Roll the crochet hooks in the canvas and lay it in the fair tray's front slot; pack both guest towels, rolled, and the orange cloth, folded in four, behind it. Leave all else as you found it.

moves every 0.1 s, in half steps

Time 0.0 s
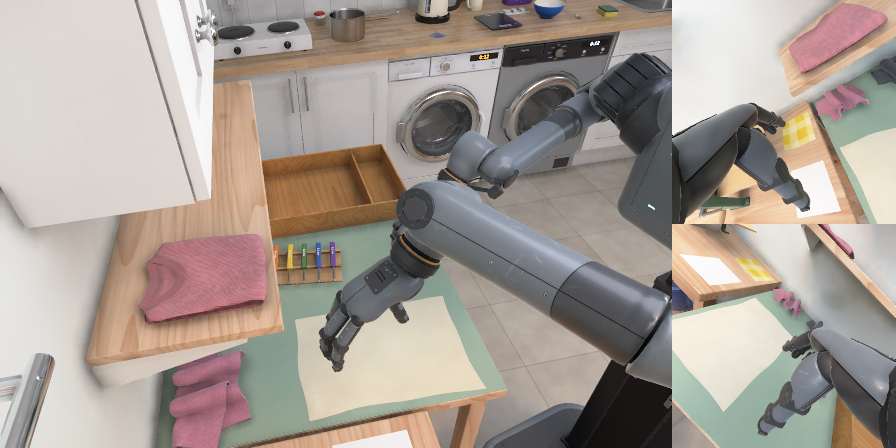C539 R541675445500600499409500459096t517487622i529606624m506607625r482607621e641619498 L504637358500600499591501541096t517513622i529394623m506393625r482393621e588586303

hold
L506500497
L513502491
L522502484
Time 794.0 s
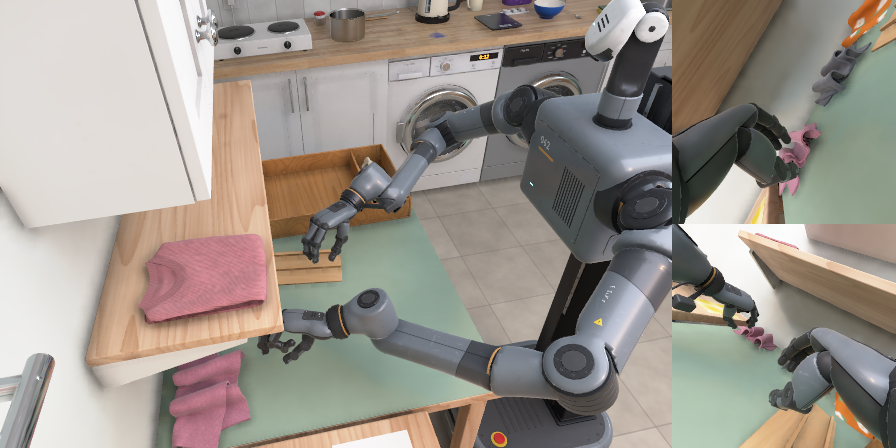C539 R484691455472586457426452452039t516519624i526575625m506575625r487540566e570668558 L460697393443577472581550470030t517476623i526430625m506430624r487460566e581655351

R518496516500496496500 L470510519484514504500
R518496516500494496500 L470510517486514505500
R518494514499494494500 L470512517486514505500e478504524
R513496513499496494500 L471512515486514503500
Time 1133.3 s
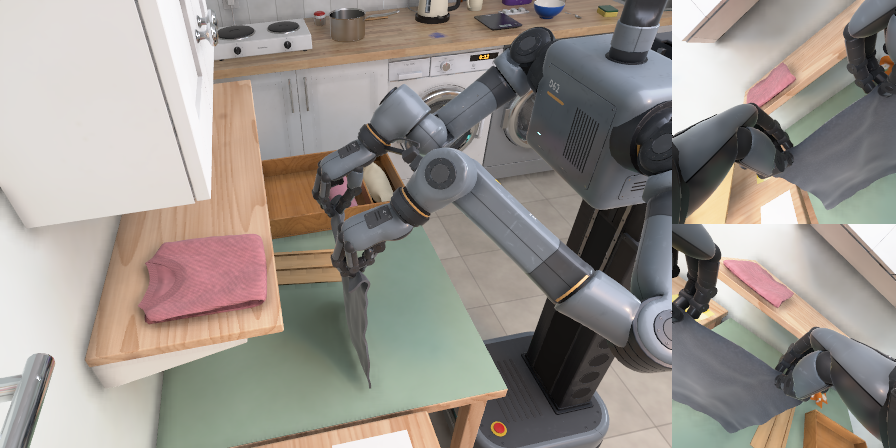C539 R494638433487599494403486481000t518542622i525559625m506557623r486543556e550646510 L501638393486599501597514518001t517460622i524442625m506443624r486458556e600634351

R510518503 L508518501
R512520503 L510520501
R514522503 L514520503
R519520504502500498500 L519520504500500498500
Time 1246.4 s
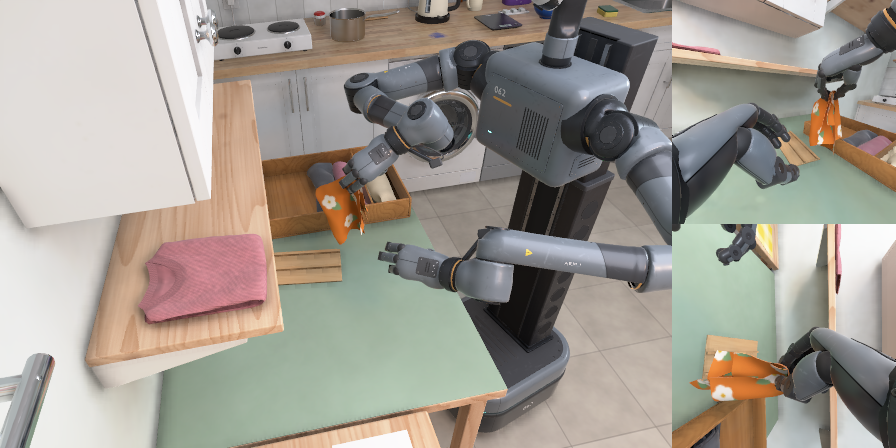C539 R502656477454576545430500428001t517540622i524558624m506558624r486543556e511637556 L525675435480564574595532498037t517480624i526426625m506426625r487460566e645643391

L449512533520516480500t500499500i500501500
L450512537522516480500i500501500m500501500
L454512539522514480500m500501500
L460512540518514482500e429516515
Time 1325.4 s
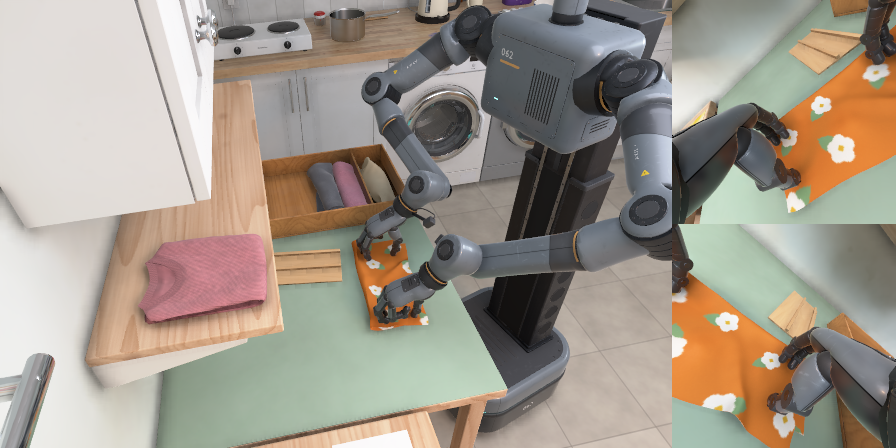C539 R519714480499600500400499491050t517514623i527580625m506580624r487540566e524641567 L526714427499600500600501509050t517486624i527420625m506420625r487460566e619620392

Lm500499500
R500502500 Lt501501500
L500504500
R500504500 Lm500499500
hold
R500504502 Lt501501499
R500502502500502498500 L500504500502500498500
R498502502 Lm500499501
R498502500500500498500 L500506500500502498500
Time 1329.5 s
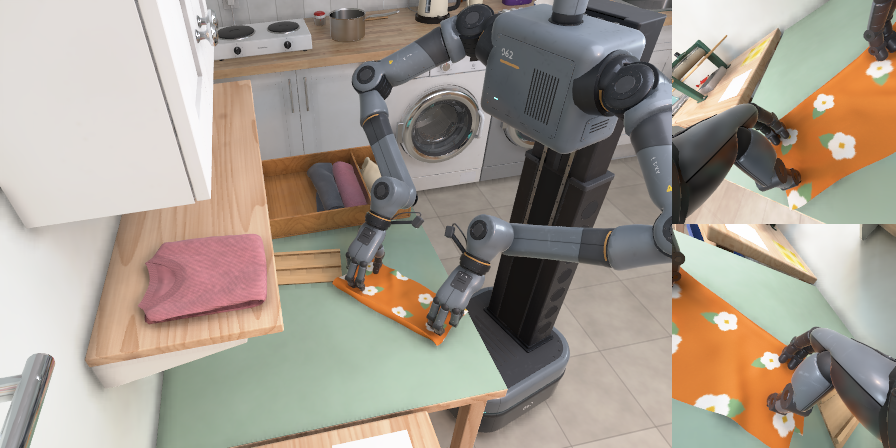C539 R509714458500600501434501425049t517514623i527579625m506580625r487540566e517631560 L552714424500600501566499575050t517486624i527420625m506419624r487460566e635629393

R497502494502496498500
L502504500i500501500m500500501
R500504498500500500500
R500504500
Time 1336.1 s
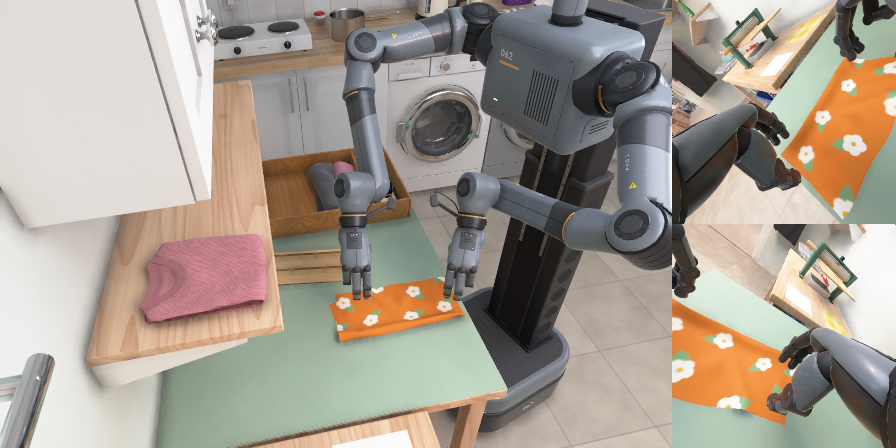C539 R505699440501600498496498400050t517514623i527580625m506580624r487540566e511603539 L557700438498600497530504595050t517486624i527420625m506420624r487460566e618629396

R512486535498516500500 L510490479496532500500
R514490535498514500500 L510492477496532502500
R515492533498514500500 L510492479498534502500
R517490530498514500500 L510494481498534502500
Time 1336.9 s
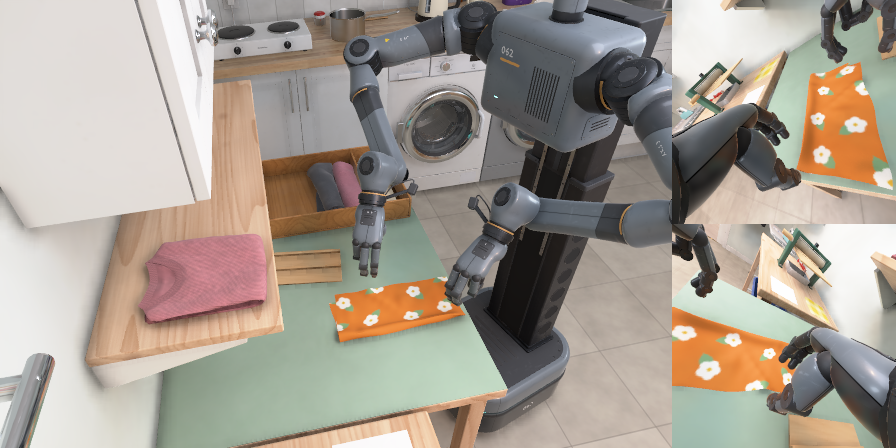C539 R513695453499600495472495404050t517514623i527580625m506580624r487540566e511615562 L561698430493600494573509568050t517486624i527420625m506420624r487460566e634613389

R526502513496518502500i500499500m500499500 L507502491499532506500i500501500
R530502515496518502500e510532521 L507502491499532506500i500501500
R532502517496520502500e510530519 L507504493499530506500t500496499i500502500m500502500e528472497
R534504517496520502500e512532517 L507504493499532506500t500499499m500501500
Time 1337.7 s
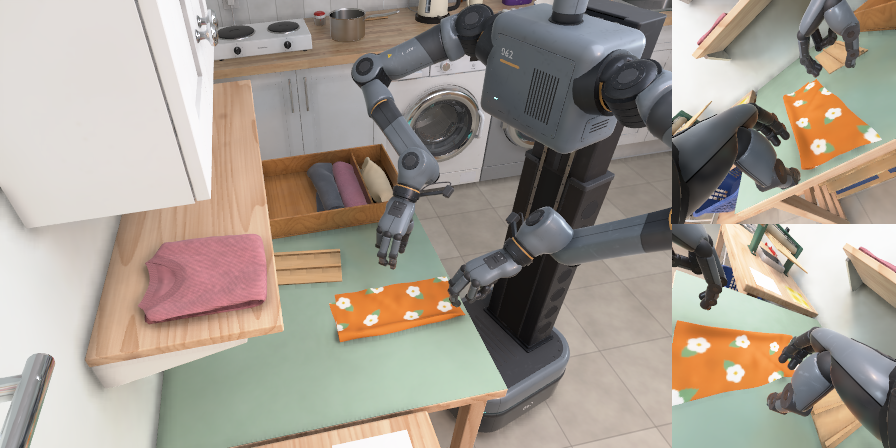C539 R527696459493599490446488416049t517514623i527579625m506580624r487540566e517629569 L564700428482598496595518525047t517484623i526421625m506421625r487460566e647602388

R539506512496520502500t500504500i500498500m500498500e516534500 L506506495499530506500i500501500m500501499
R537506512496520502500t500501500i500499500m500499500 L504506496499532506500i500500501
R537506510496518502500t500504500i500498500m500498500 L502506498499532506500i500500501
R535506508496518502500t499500500i500499500m500500501 L504506498498530504500
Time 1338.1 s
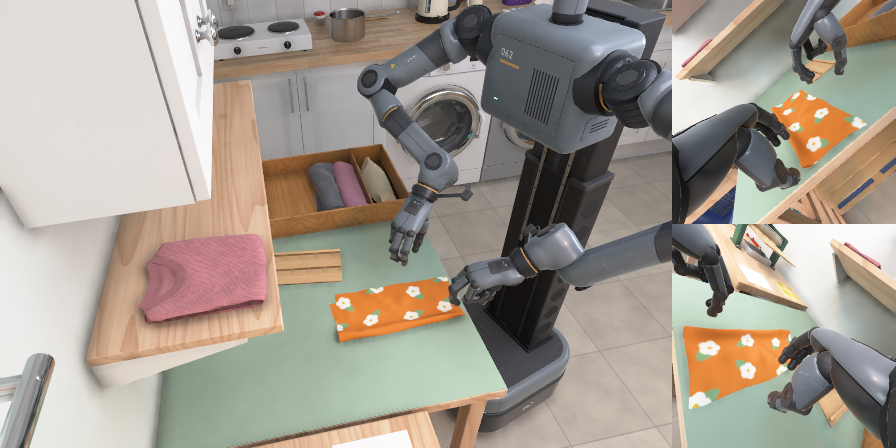C539 R535697461490599488435484426044t517517623i526578625m506578624r487540566e521637568 L564701427477597499597523502046t517484623i526422625m506422624r487460566e651600389

R535506506496516502500t500499500 L504506500500522504500
R533506505496514502500 L502508500500514502500
R533508505496514502500m500500499e516526484 L500508500500508502500
R532512501498512502500 L500506502
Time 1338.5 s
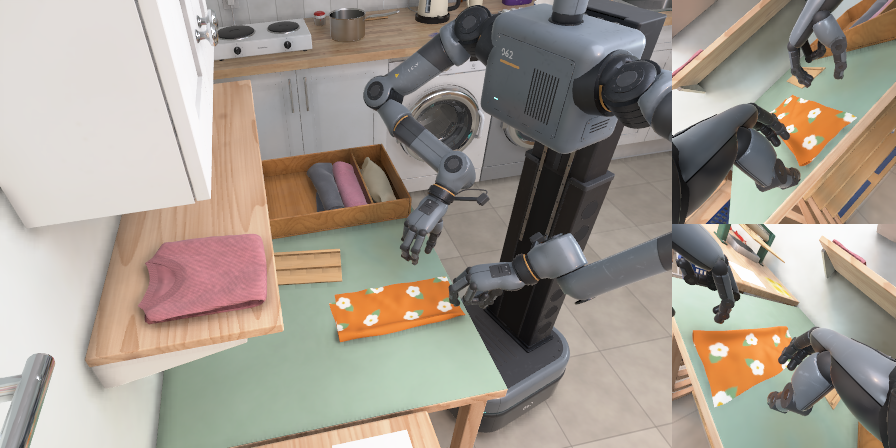C539 R543699462487598486427481434045t517516623i526578625m506578625r487540566e525643566 L565703427476597502597525492046t517484624i526422625m506422624r487460566e652600389

R532514497498510504500 L500508502502502502500
R532514497496512504500 L500508502
R532514495496512504500 L500510504500500502500
R531516491496512502500 L500510504500500502500
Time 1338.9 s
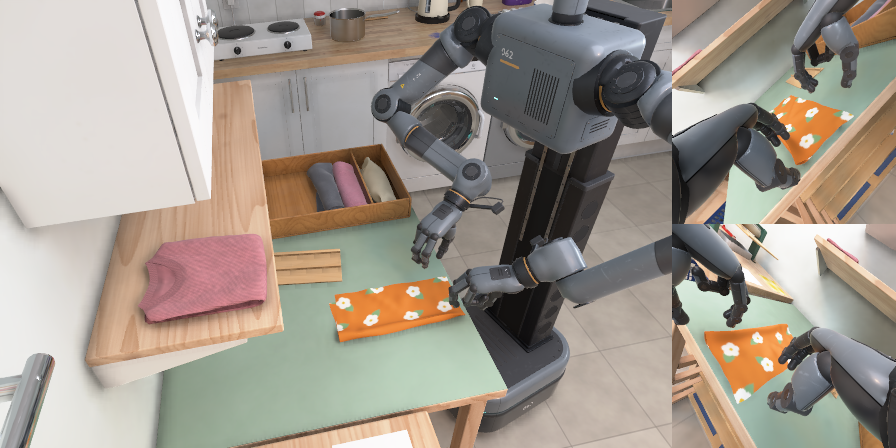C539 R549702461483597485422477441046t517516623i526578625m506578624r487540566e530650561 L565705428474597502596526492046t517484624i526422625m506422624r487460566e651602389

R531518489496510502500 L500510504502502502500
R531520489498510504500 L498510504502502502500
R529518489498510504500 L501510506500502502500
R525516489496510502500 L501508506500502502500
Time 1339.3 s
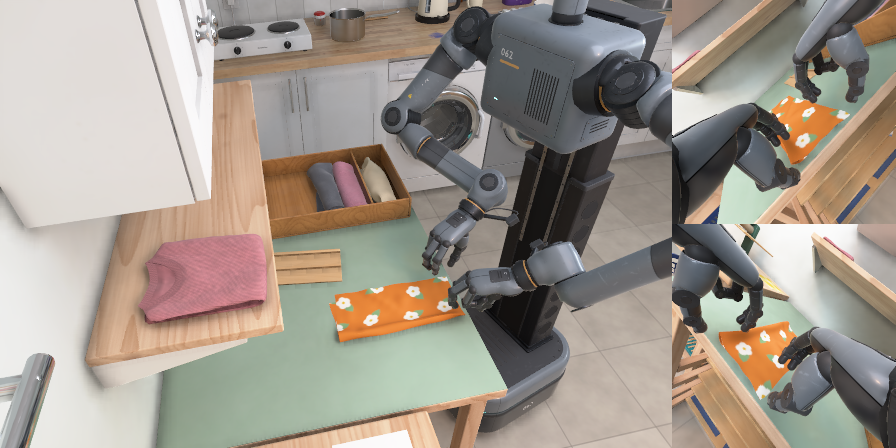C539 R556706458479597485419474448046t517516623i526578625m506578624r487540566e537656555 L565707429473596504596527490046t517484624i526422625m506422624r487460566e650604389

R519512490496508502500e518512478 L500506504
R515510492498506500500 L498506504
R512508495500504500500
R510506495500502500500 L500504502500500502500
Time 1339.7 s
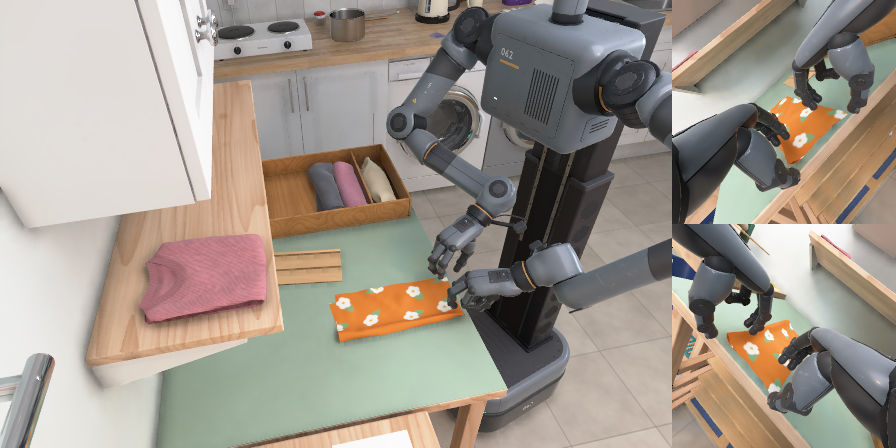C539 R559708457478596484417473452046t517516623i526578625m506578624r487540566e541659552 L565708429473596504596528490046t517484624i526422625m506422624r487460566e650605389

hold
hold
hold
R498502500
R500504500 L498502500
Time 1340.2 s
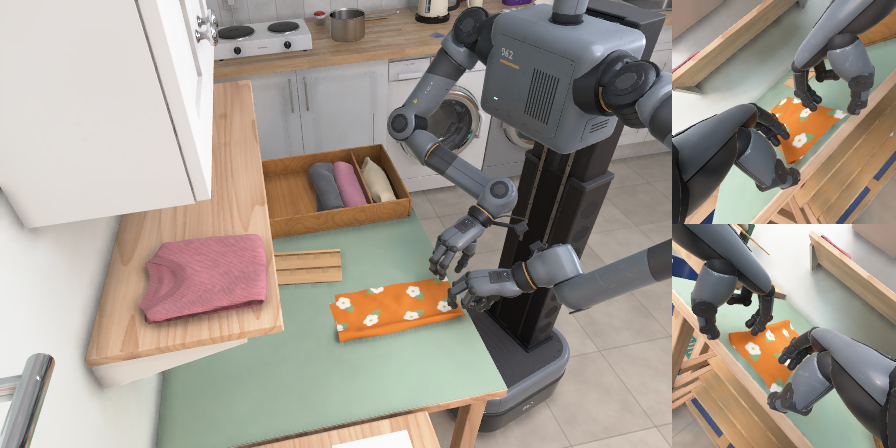C539 R559708457478596484417473452046t517516623i526578625m506578624r487540566e541659551 L565708429472596504595528490046t517484624i526422625m506422624r487460566e650605389

R500506500i500501500 L498506500500500498500
R500506498 L500508500
R500508498t500499500 L500508500t500501500m500499500
R500510498 L498510500
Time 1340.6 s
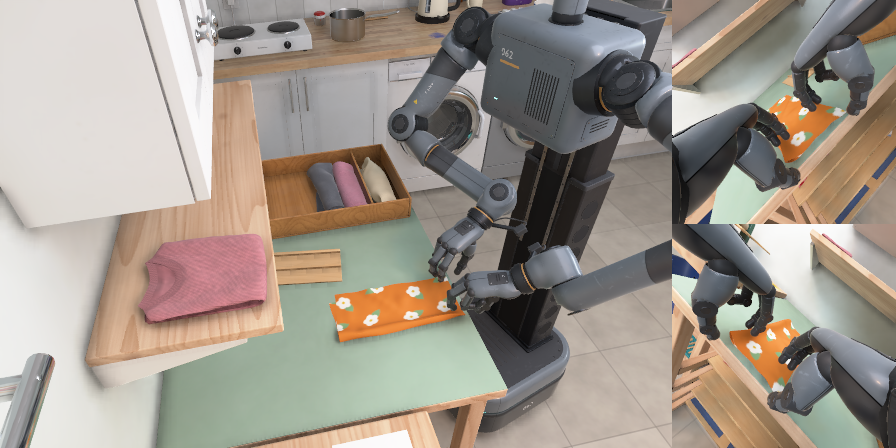C539 R559710456478596484417473452046t517515623i526578625m506578624r487540566e542659551 L565710429473596504596528490046t517484624i526422625m506422624r487460566e649607389

R500510498i500501500m500501500 L498510500500502498500
R500510498502502500500 L498510500
R500512498 L498510502
R500512496t500499500 L498510502i500499499
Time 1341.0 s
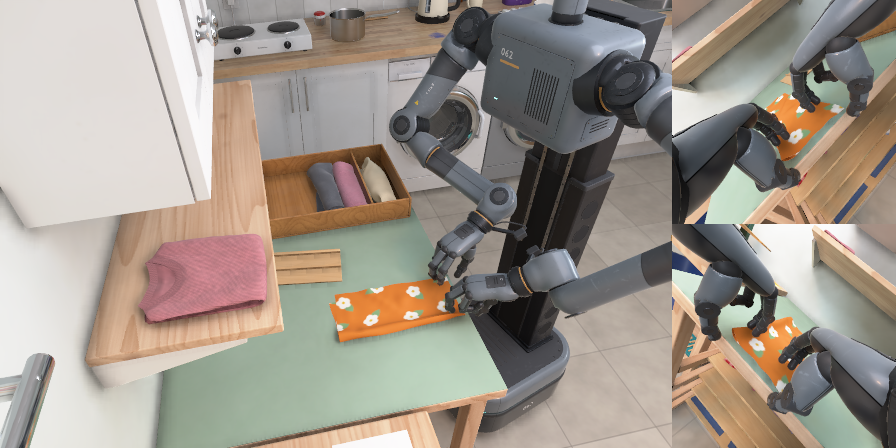C539 R559712456478596485416473452047t517515623i526579625m506579624r487540566e543660550 L564712429474596504596527489047t517485623i526422625m506421624r487460566e648608389

R500510498 L498510500500500498500
R500510498500500498500 L498510500i500499500e488500497
R500510498 L498510500e488500497
R498510498i500501500m500501500 L498510500t500501500m500499500e494508501
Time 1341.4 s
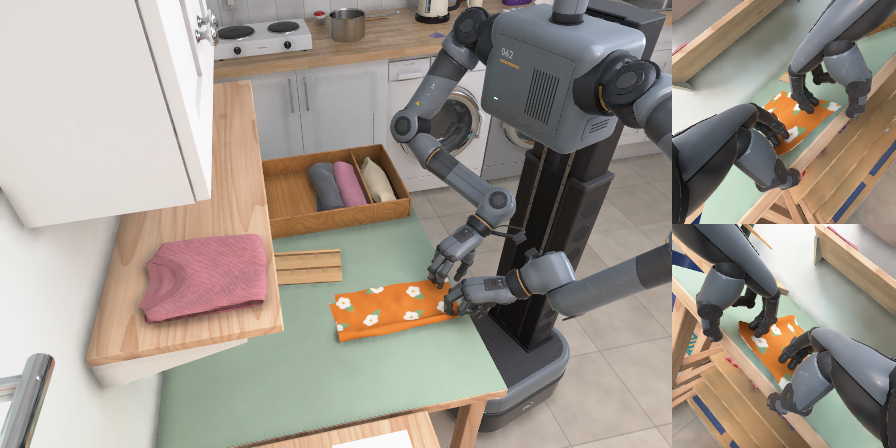C539 R559715455478597485416474453048t517514623i526579625m506579624r487540566e543660550 L564715429474597504596526489048t517485623i526421625m506421624r487460566e645609389

R500508498502500500500 L500508500502500498500
R500504498 L500504500
R500502500 L500502500
hold
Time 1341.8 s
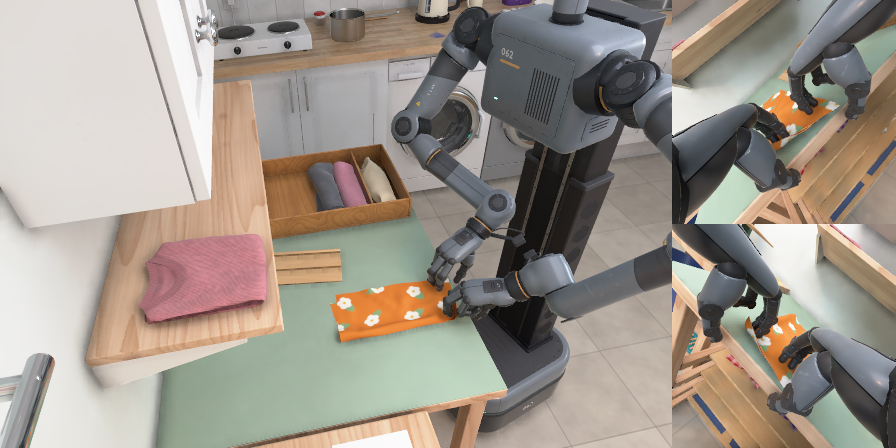C539 R559716455478597486416474452049t517514623i527580625m506580624r487540566e544660549 L564716429475597505596525489049t516486623i526421625m506420624r487460566e645610389

hold
Lm500500501
Rm500500501
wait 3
R500502498500500498500 L498502500m500501500
R500502498502498496500 L498502500498500498500
R500504500m500499500 Lt500499500i500501500
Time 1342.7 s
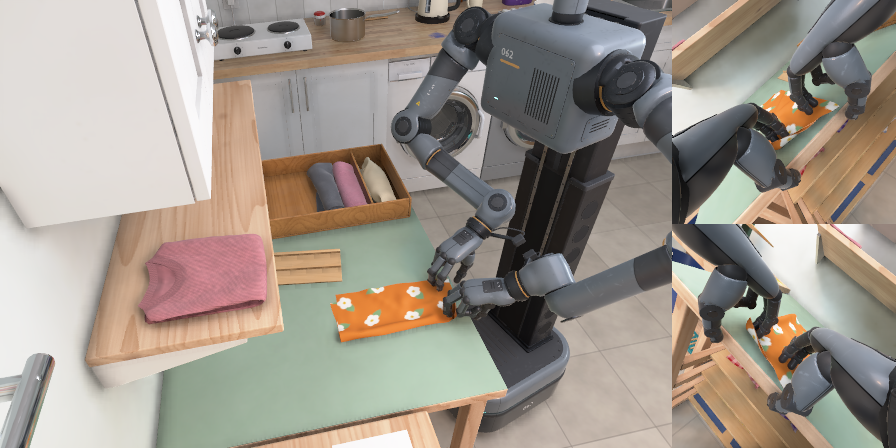C539 R559716455479597486416475452049t517514623i527580625m506580625r487540566e544660550 L563716430475597504596525489049t516486623i526421625m506421625r487460566e645610389

R500504500500500500500t500505500i500498500m500497500 L500504500500498500500t501495500i500503500m500503500
R502504500498500502500t500502500 L502504500500500504500t500498500
R504506500498500504500t500502500i500499500m500499500 L504504500501500506500t500498500
R506506499496500504500t500506500i500497500m500496500r500500498 L506504501501500506500t500494499i500504499m500505499r500500498
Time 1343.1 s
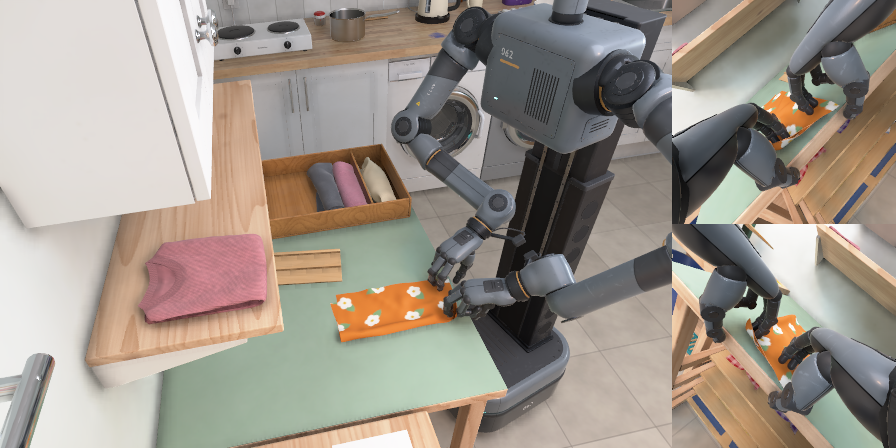C539 R559716455477596485417473452046t517517623i526578625m506580625r487540566e544661549 L564716430473596504596528489044t517483624i526423625m506421625r487460566e645611389

R508504499496500504500t500503500i500496500m500495500r500500501 L508504503501500506500t500497500i500503500m500505500r500500501
R508504501496500504500t500504500i500495500r500500501 L508502503503500506500t500497500m500503500r500499500
R508504501497500506500i500496500m500495500e501500492 L508502503503500506500t500500501i500501500m500502500r500500501
R508504499497500506500t500503500i500496500m500495500 L508504503501500508500t500497500i500504500m500506500
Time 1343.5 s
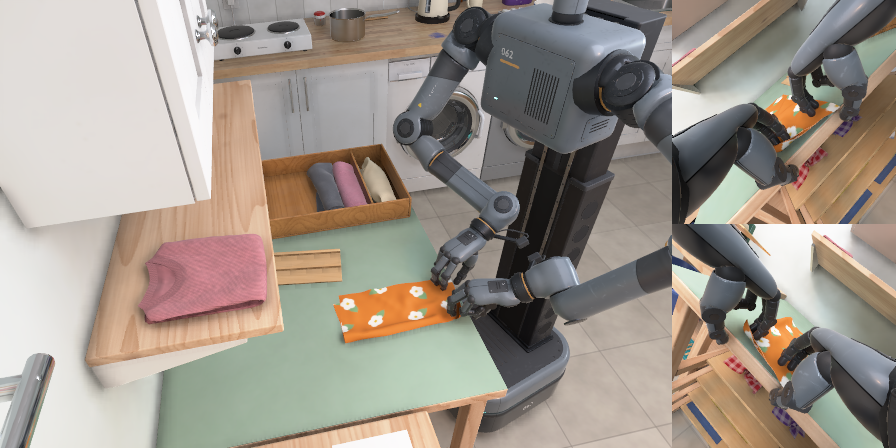C539 R560716455473595482418467453037t517521623i526573625m506577625r487540567e545661548 L565716430468595505594532490038t517479624i526426625m506424625r487459566e646612389

R508504499497500506500t500502500i500499500m500498500 L506504503501500508500t500497500
R510504501497500506500t500506499i500497499m500496499r500500497 L506502503501500508500t500496500i500505500
R510504501493498511500t500503500i500497500m500494500r500500499 L508504501501500512500t500499500i500501500m500502499
R508504501492498515500t500503500i500496500r500500501 L508506501502500518500t500495499i500503499m500504499r500500499
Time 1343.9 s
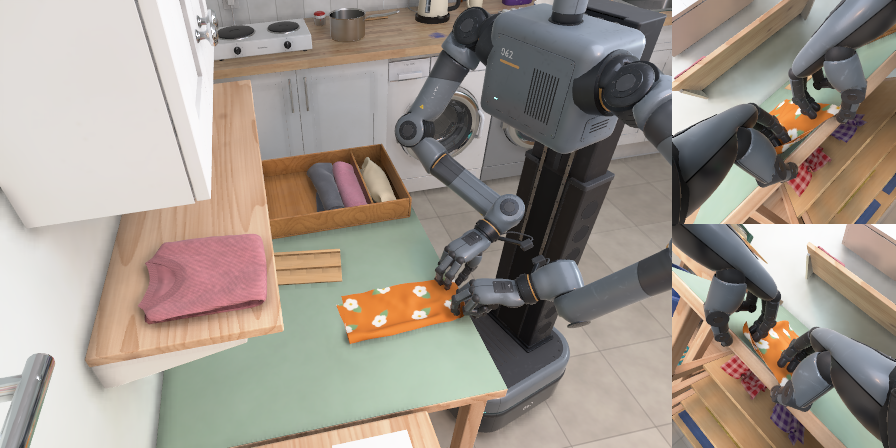C539 R562716454468592480420462454031t517525623i526571624m506574624r487540565e546662547 L566716431462592505592538490030t517476624i526430625m506428625r487460567e647613390

R508504499490500515500m500495500 L508504503504500520500t500497500i500503500m500505500r500500501
R510506499490500515500t500503500i500496500m500494499r500500501 L508502503504500520500t500497500i500502500m500502500r500500499
R510504501490500517500m500494499 L508504503502500518500t500500501m500502500r500500501
R508504501492500517500t500501500i500499500m500498499 L508504501502500518500t500497500i500504500m500505500
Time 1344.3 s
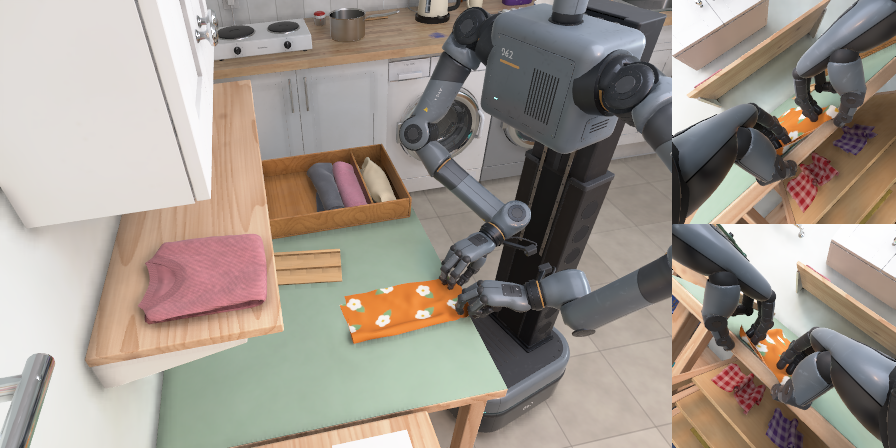C539 R563717454455585472427447458023t517528623i525566625m506569625r487540567e549663545 L568717431447585507584553491024t517473624i525433625m506431625r487460566e647617391

R506504501492500515500t500506499i500497499m500496499r500500498 L506502499502500518500t500497499i500502499m500503499r500500499
R506504501493500513500t501511497i500495498m500494498r500500497 L504502502502500516500t500498500i500501500m500502500r500500499
R506502499493500511500t501511497i500494498r500500497 L504504502501498512500
R504502500495500509500t501508498m500495499r500500497 L504502502501500510500t500497499i500502500m500503499
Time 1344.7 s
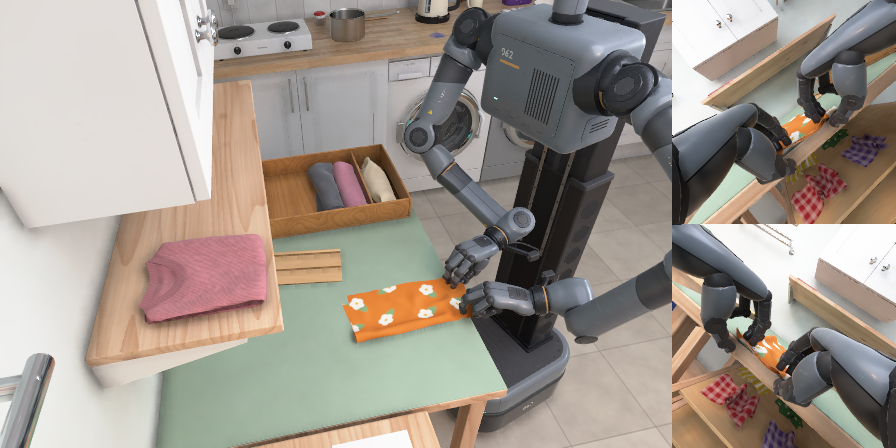C539 R564717454447578467433437461009t518537621i525562623m506564623r487540564e552664543 L569717432438578508577563492020t517471624i525435624m506434625r487460566e647622392

R504504502497500506500i500497500r500500497e515508505 L502500502501500508500t500499500i500501500m500503500r500500501
Ri500497500r500500497e515510510 L502502500501500506500t500499500m500501500
Rt500502500i500496500m500496499r500500497 Lt500495499i500502499m500502499r500500499
R500504500500500500500m500495499r500500497 Lt500501500i500499500m500501500r500499500
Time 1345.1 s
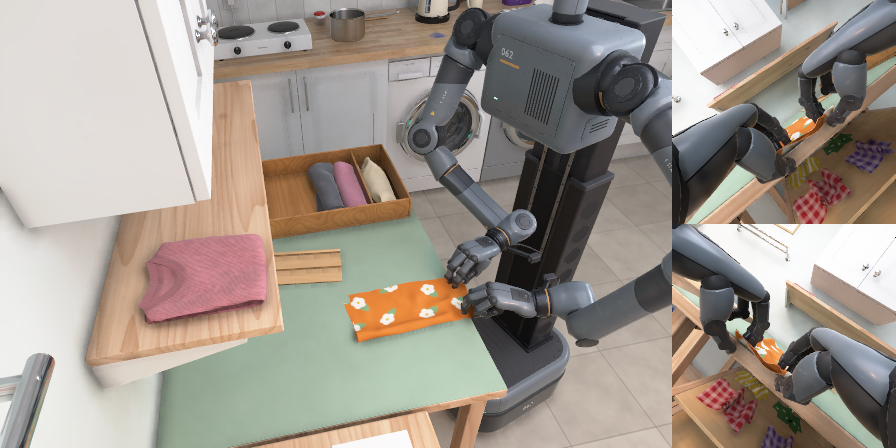C539 R565717454444576466435434462006t518540621i525562624m506563623r487540560e555665544 L569717432434575509574566492015t517468623i525436624m506436624r487460567e647623392

Rt500503499i500495499 Lt500497499i500502500m500503499r500500499
Rm500495499r500501498 Lt501493498i500504499m500505498r500500497
Rt500502500m500496499 Lt501490497i500505499m500506498
Rt499500500i500497499m500497499r500501499 Lt500504501i500498500m500499500r500500502
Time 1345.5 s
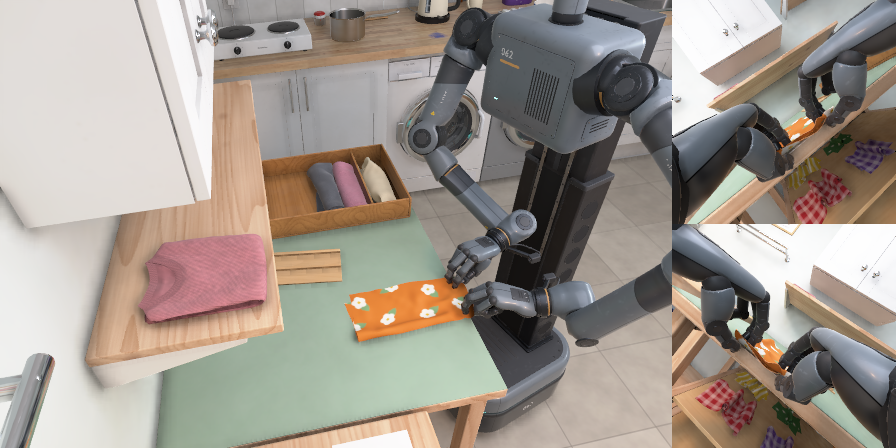C539 R565717454444575466435434463005t518540621i525561624m506562624r487541558e555665544 L569717432434575509574567492006t518461621i525439623m506438623r487460564e647623392

Rt499499501i500497500r500501499 Lt500503501i500500501m500501500r500500502
Rt499498501i500498500m500498500 Lt500497500i500503500m500503500r500500499
Rt500497501r500501501 Lt501491498i500505499m500505499r500500497
R498504500r500500502 Lt499505501i500499500m500501500r500500502
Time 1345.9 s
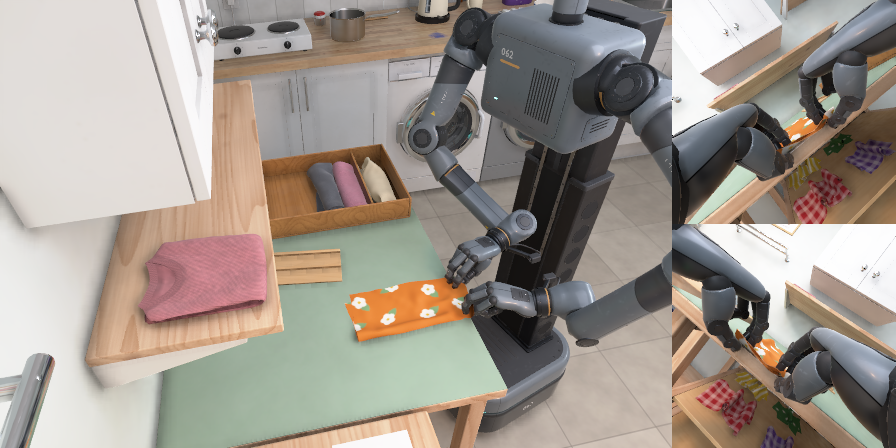C539 R565717454444575466435434463008t517538622i525561624m506563624r487542557e555665544 L569717432434575509574567492005t518461622i525439624m506438624r487460564e647623392

Rt500498501r500499503 Lr500500503
Rt500498501i500499500m500498500r500499503 Lt499510502m500500501
Rr500499503 Lt500504501i500499501
Rr500499503 Lt500500501
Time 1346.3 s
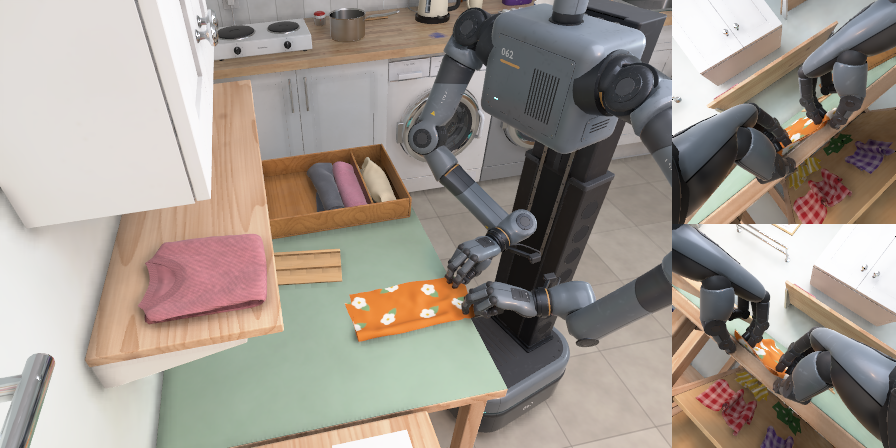C539 R565717454444575466435434463011t517535623i525561624m506563625r487541561e555666544 L569717432434575509574567492016t517470624i525437625m506437625r487460567e647623392

Lt500499500i500501500
Rr500500502
Rt500499500r500500502
hold
L500502500t500499500m500502500
R500504500r500500501 L502502500500500498500
R502504500502500498500t500499500r500500502 L502500500i500501500m500503499
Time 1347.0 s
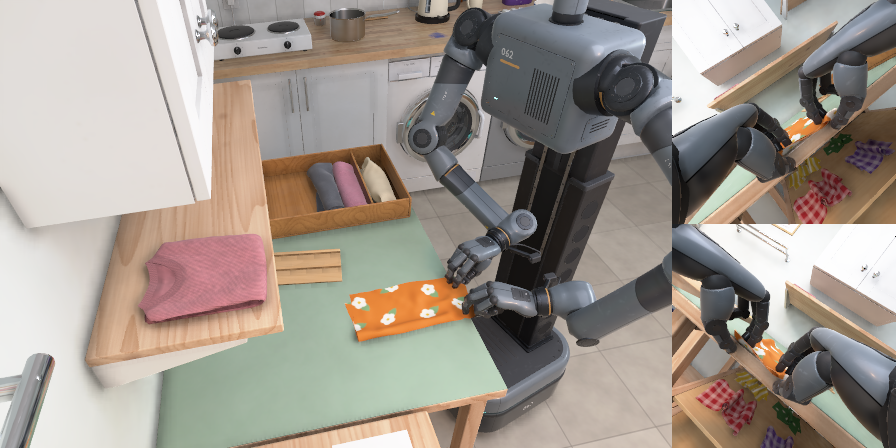C539 R565717454444575466435434463012t517534624i525561625m506563625r487540565e555666544 L569717432434575509574566492014t517468624i525438625m506437625r487460567e647623392

R502504500i500499500m500497500 L504500502t500497499i500502499
R504502500502500496500t500501500m500499499 L504500502500500498500t500499500i500501500m500503499
Rt500504499i500498499m500497498 L504498500t500498500i500501500
R502502500t501510497i500495498m500494497r500500498 L504498500t500494498i500503499m500504498r500500498
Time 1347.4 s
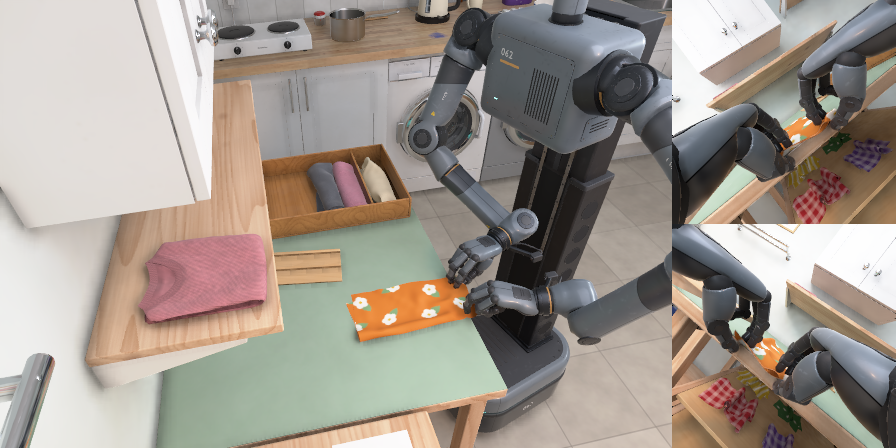C539 R566717454445576466434435462011t517534623i525561625m506564625r487540566e555666544 L570717432435576509575565492011t517466623i525439625m506439625r487460567e648622392

Rt501514495i499493498m500491497r500500497 L502498500t500498500i500503500m500504500r500500501
R502500500t501512496 L502498502t500498500i500501500m500502500r500500501
R502500500r500500497 L500498502t501494498i500502499m500503498r500500498
R500500500i500495498r500500497 L500498502t502487496i499506498m500507497
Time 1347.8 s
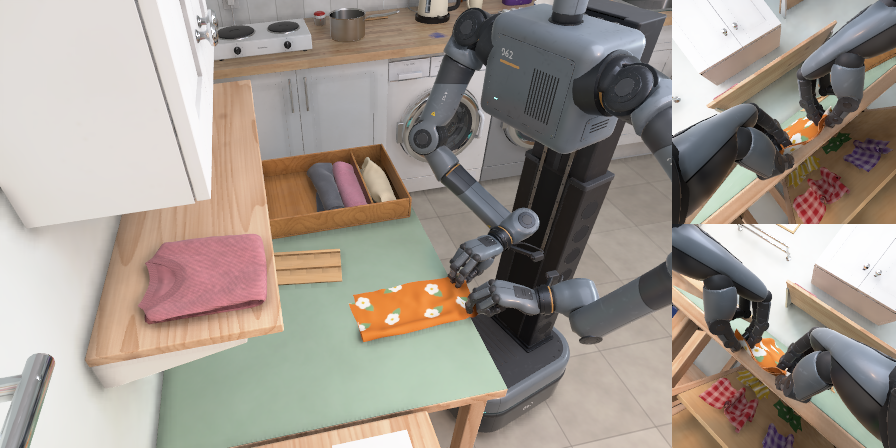C539 R566716454445576466434435462001t518542621i525559624m506560623r487541563e555666544 L571716432435576508575565492004t517462622i524442624m506442624r487460566e648622392

Ri500494498 L500498500t501488496i499506498r500500497
Rm500494498r500500497 Lr500500497
Lm500505498r500500497
Rt501508497r500501497 Li500506498r500500497
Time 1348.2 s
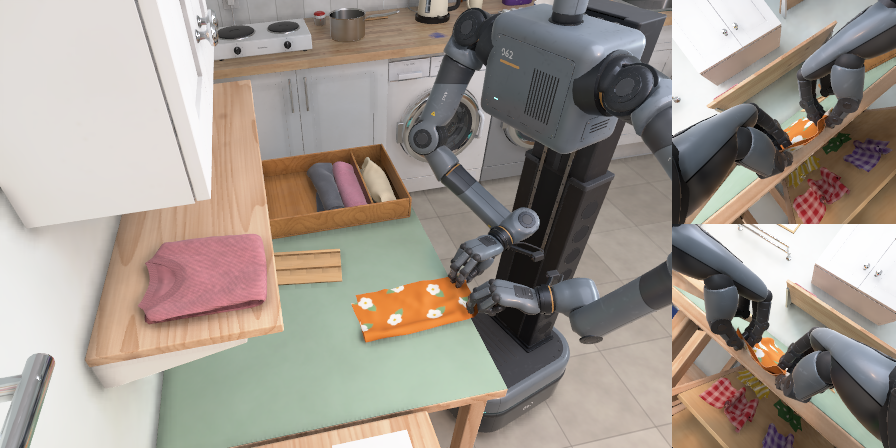C539 R567716454445576466434436462001t518542621i525558624m506559624r487541559e555666544 L571716432435576508575565492000t517459622i524443624m506444623r487460562e648622392

Lt501490496r500500497
R500500500r500501498
Rr500501499 Lr500499497
Rr500501499
L500498500
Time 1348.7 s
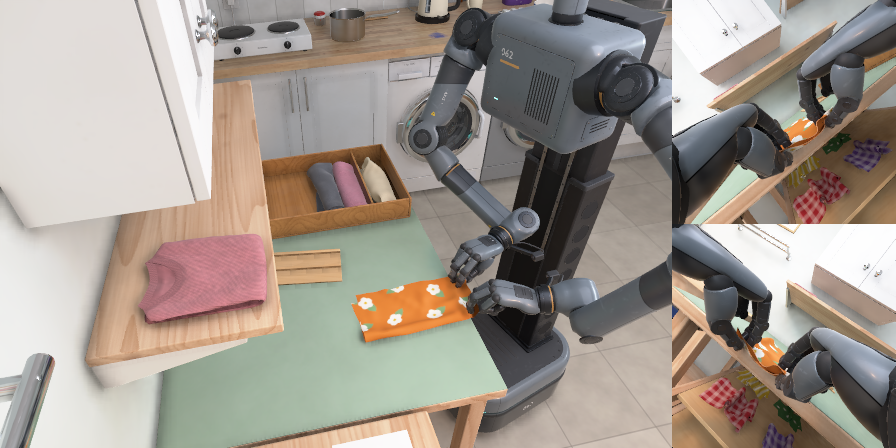C539 R567716454445576466434436462001t518542621i525558624m506559624r486542557e555666544 L571716432435576509575565492000t517459622i524443624m506444623r487459558e648622392

Lr500499499
hold
Lr500499499
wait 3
R500500500 L502500502500500498500
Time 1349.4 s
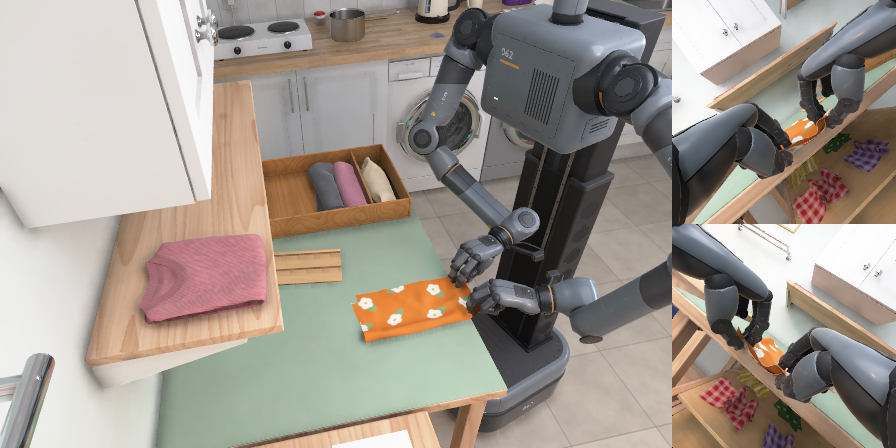C539 R567716454445576466434436462001t518542621i525558624m506559624r486543556e555666544 L571716432435576509575565492000t517459622i524443624m506444623r486457556e648621392

R502498502 L502498502
R504496502e509506509 L504496500
R504496502e513508513 L504494500
R504492502e509506511 L504492500502500498500
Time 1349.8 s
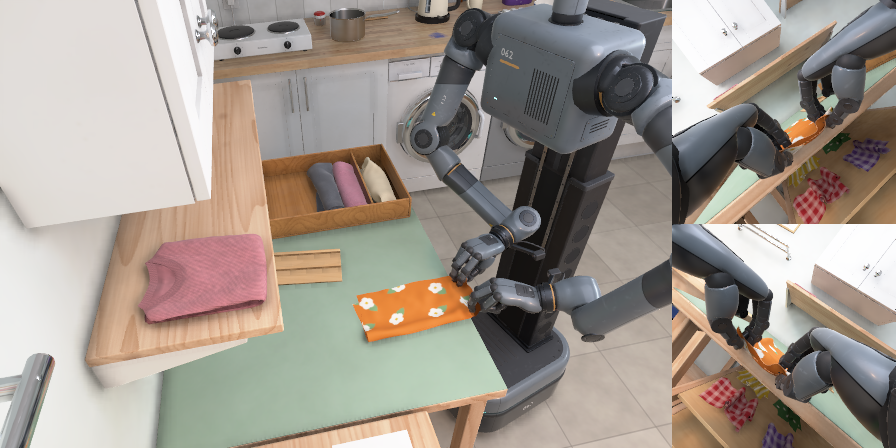C539 R567715455445577467434436462000t518542621i525558624m506558624r486543556e557667546 L572715432436576509576565492000t517459622i524443624m506444623r486457556e649620392

R502488500e503502508 L502490500
R500486500502500498500 L500486500500500496500
R498482500504500496500 L498482500499500494500
R496478500504500496500 L496480498499500494500
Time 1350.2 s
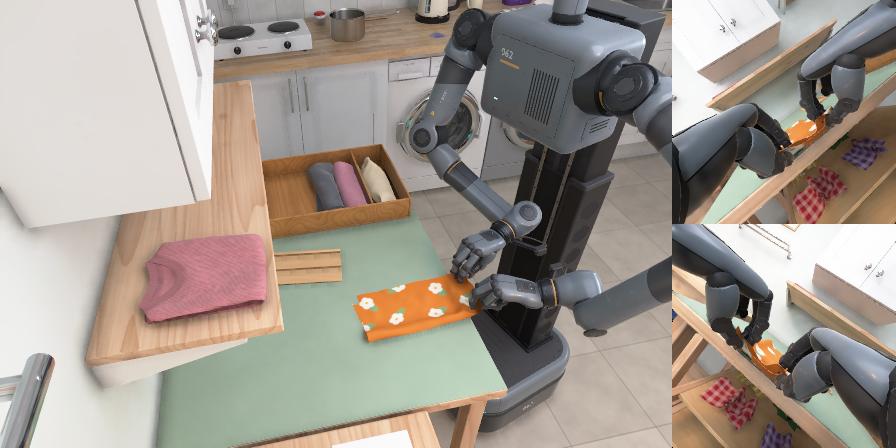C539 R567712455447578468432438461000t518542621i525558624m506558624r486543556e556667547 L572712432439579509578562492000t517459622i524443624m506444623r486457556e650617391

R494476501504500496500 L494476499499500494500
R494474499501500494500 L494474497499500494500
R492470499501500494500 L492470497499500494500
R490468499504500496500 L490468497499500494500
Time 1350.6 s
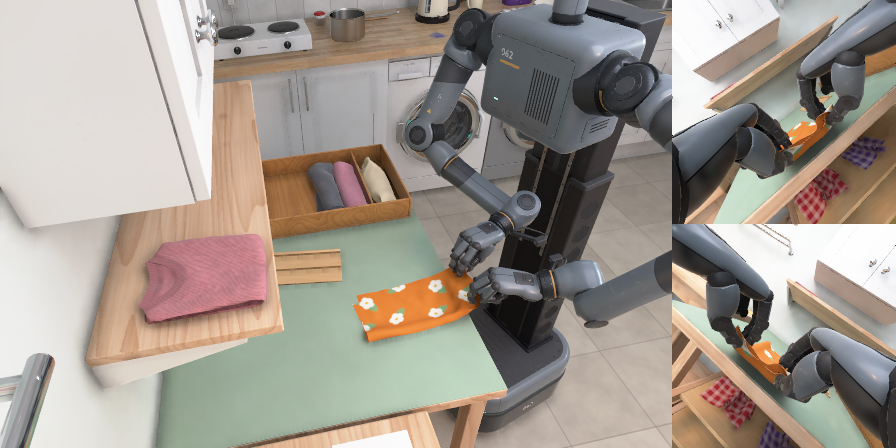C539 R566706454450581469430442460000t518542621i525558624m506558624r486543556e554666549 L570706432443581508581558492000t517459622i524443624m506444623r486457556e652611390

R488468499504500496500 L490468499499500494500
R490470499502502496500e484492500 L490470499500500496500
R490474499502502498500 L490476497500500496500
R492478499502500498500 L492480497
